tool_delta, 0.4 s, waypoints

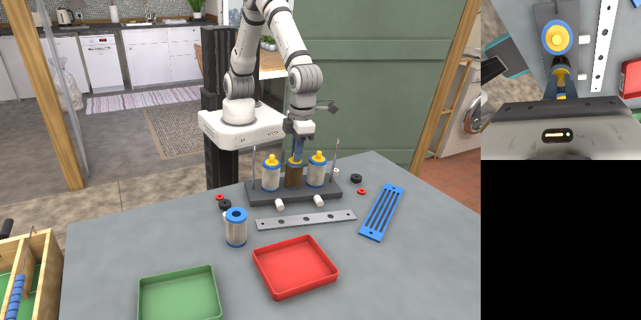R 165 442 776, -1 100 0, 16 0 -99, 15. Camera 583, 0 51 86, 100 0 0

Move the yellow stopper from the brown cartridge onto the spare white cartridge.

R496503476500500500486
